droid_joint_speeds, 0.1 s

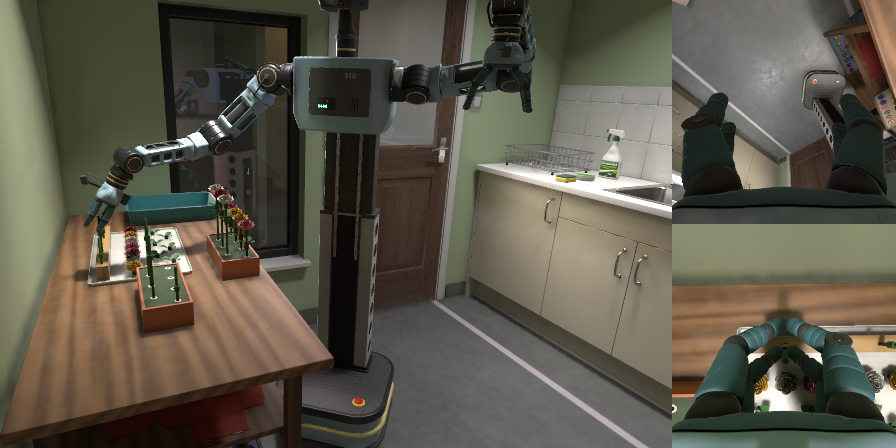R joints 8 41 11 64 23 -58 121, 467 -649 155, 32 -39 -86, -77 -64 0, 0, tips 19 -5 131, 19 9 131, -19 11 132, -19 -9 132. L joints 127 79 -100 94 -81 116 -73, 406 449 547, 0 0 -100, 0 -100 0, 112, tips 19 66 131, 19 -66 131, -19 -66 131, -19 66 131. Torso joints 880. Base. Camera 1543 379 578, -93 -24 -29, -26 96 3

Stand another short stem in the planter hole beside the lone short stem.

[-0.28, -0.06, -0.04, 0.86, -0.04, -0.51, 0.31, 1.00, 0.000, 0.000, 0.000, 0.000, 0.000, 0.000, 0.000, 0.000, 0.000, 0.000, 0.000, 0.000, 0.00, -0.01, 0.00, -0.01, 0.00, 0.00, 0.00, 0.00, 0.000, 0.000, 0.000, 0.000, 0.000, 0.000, 0.000, 0.000, 0.000, 0.000, 0.000, 0.000, -0.002, 0.000, 0.000, 0.00]
